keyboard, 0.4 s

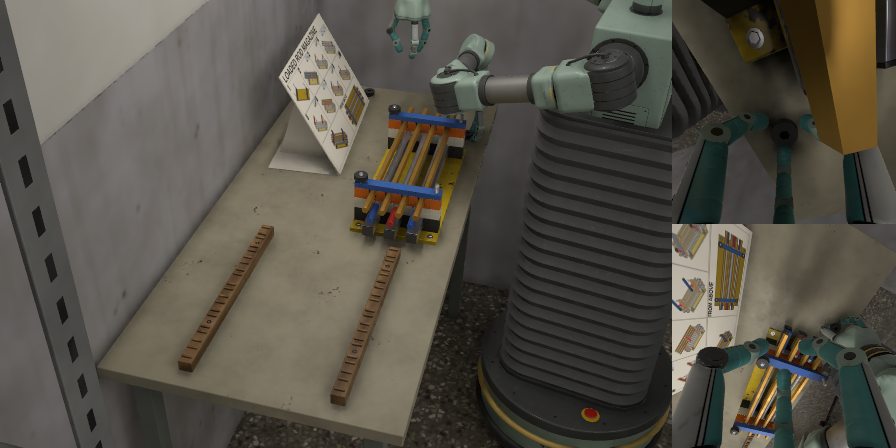R 191 884 2011, -1 100 0, 91 0 -41, 39, tips 0 -28 146, 24 14 146, -24 14 146. L 360 1114 1976, 0 100 0, -99 0 11, 41, tips 0 28 146, 25 -14 146, -24 -14 147. Base. Camera 1119, 0 58 81, 100 0 0

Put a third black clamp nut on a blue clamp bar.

R> x1 L> d1 f1 x16 thumb 0 -4 0 index -4 2 0 middle 5 3 0
